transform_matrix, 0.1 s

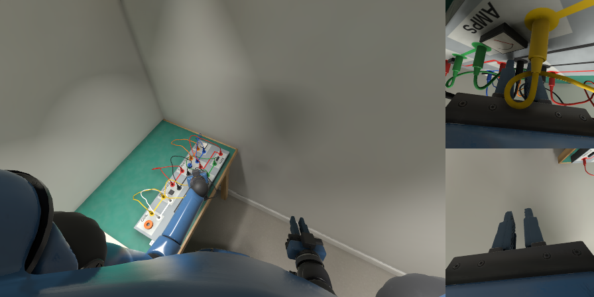R 284 -216 274, 87 0 -49, 0 100 0, 18. L 513 220 58, 65 30 -70, -42 91 0, 20. Base. Camera 102 11 919, 57 9 -82, 16 -99 0
right matrix: -0.486 0.000 0.874 0.284 -0.001 1.000 0.000 -0.216 -0.874 -0.001 -0.486 0.274; gripper: 0.018
left matrix: -0.635 -0.425 0.645 0.513 -0.299 0.905 0.302 0.220 -0.712 -0.001 -0.702 0.058; gripper: 0.020
base: 0.000 0.000 0.000

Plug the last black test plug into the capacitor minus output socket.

right matrix: -0.486 0.000 0.874 0.283 -0.001 1.000 0.000 -0.216 -0.874 -0.001 -0.486 0.274
left matrix: -0.636 -0.425 0.644 0.512 -0.299 0.905 0.302 0.219 -0.711 0.000 -0.703 0.058; gripper: 0.021
